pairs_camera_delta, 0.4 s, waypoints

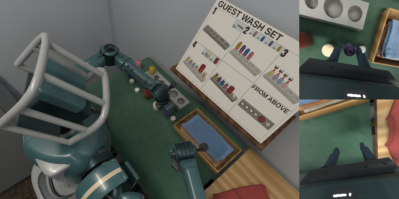R 131 270 820, 9 49 86, 61 66 -44, 64. L 93 47 1062, 24 39 89, 60 66 -45, 46. Base. Camera 939, 4 -59 -81

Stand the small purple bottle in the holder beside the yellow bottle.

L: position x=+1 y=+1 z=+2 rotation rx=+0.0 ry=-0.1 rz=-0.3 | base forward=+0 left=+0 turn_left=+0.0
